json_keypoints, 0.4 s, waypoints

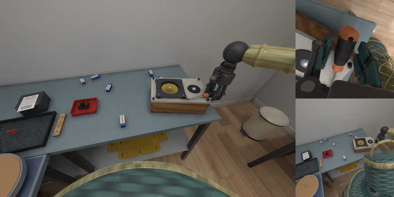R 616 -327 124, -1 0 -100, -96 -27 1, 52. Base. Head 3 46. Camera 131 4 568, 69 4 -72, 6 -100 0
{"arm": {"points": [617.3, -327.4, 244.1, 651.1, -317.8, 123.8, 581.4, -337.1, 124.4]}, "base": [0.0, 0.0, 0.000], "head": [0.058, 0.802]}

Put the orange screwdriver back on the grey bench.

{"arm": {"points": [617.5, -326.7, 244.1, 626.0, -324.0, 124.0, 606.7, -329.4, 124.2]}}
